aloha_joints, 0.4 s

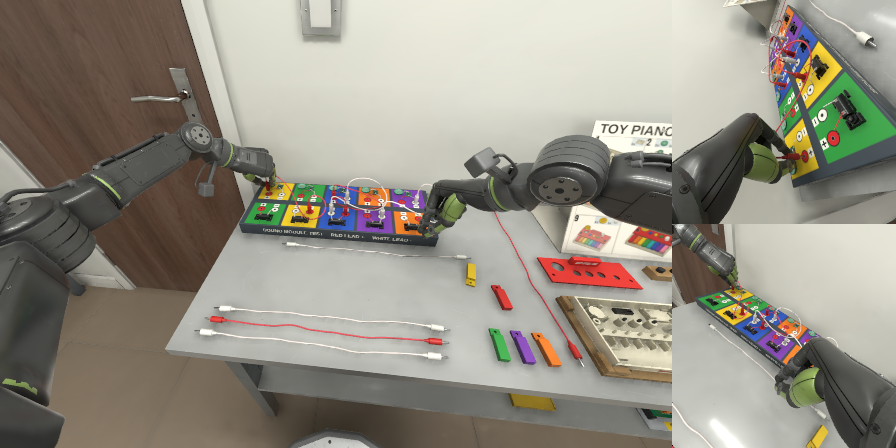R joints 111 57 -103 116 88 -49 54, 471 -125 136, -10 35 -93, 96 28 0, 0, tips 14 39 123, 19 50 125, 6 44 69, -10 41 60, -21 40 55. L joints 86 41 -84 56 116 -50 -85, 692 264 72, 53 6 -85, -19 98 -5, 0, tips 15 -35 125, 16 -56 126, 6 -45 64, -10 -43 57, -22 -42 52. Torso joints 241. Base. Head 6 42. Camera 106 8 466, 74 7 -67, 10 -100 0
[1.510, 0.720, -1.471, 0.981, 2.032, -0.871, -1.489, 0.00, 0.015, -0.035, 0.125, 0.016, -0.056, 0.126, 0.006, -0.045, 0.064, -0.010, -0.043, 0.057, -0.022, -0.042, 0.052, 1.937, 0.989, -1.798, 2.023, 1.534, -0.859, 0.949, 0.00, 0.014, 0.039, 0.123, 0.019, 0.050, 0.125, 0.006, 0.044, 0.069, -0.010, 0.041, 0.060, -0.021, 0.040, 0.055, 0.241, 0.000, 0.000, 0.000, 0.100, 0.733]

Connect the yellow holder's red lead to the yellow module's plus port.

[1.503, 0.719, -1.469, 0.980, 2.032, -0.867, -1.493, 0.00, 0.016, -0.044, 0.123, 0.017, -0.047, 0.123, 0.006, -0.045, 0.063, -0.010, -0.043, 0.057, -0.022, -0.042, 0.052, 1.937, 0.989, -1.798, 2.022, 1.534, -0.859, 0.949, 0.00, 0.014, 0.043, 0.122, 0.018, 0.051, 0.125, 0.006, 0.044, 0.069, -0.010, 0.041, 0.060, -0.021, 0.040, 0.055, 0.241, 0.000, 0.000, 0.000, 0.100, 0.733]
